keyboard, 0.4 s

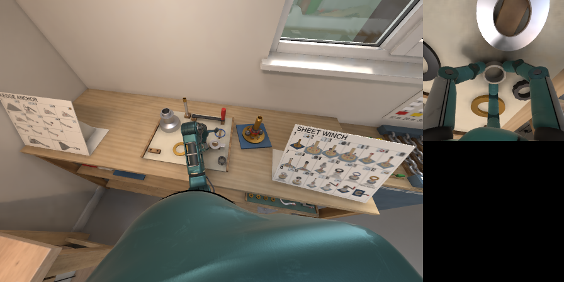R -63 676 425, 0 100 0, -30 0 -95, 35, tips 0 -24 152, 23 13 152, -24 14 152. Base. Camera 704, 0 83 56, 100 0 0

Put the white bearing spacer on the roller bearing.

> d3 r14 w2 e1 x15
